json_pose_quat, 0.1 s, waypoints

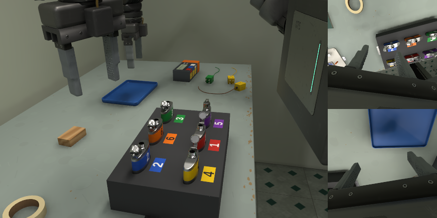R 563 -289 154, 0 0 -100, 0 -100 0, 110. L 508 202 253, 1 -8 -100, -57 -82 5, 63. Camera 337 615 396, 14 -90 -42, -99 -13 -4
{"right": {"position": [0.563, -0.289, 0.154], "rotation": [0.000, 1.000, 0.000, -0.001], "gripper": 0.110}, "left": {"position": [0.508, 0.202, 0.253], "rotation": [0.034, 0.955, -0.295, 0.018], "gripper": 0.063}}

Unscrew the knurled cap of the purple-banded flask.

{"left": {"position": [0.470, 0.157, 0.241], "rotation": [0.060, 0.884, -0.464, 0.024], "gripper": 0.050}}
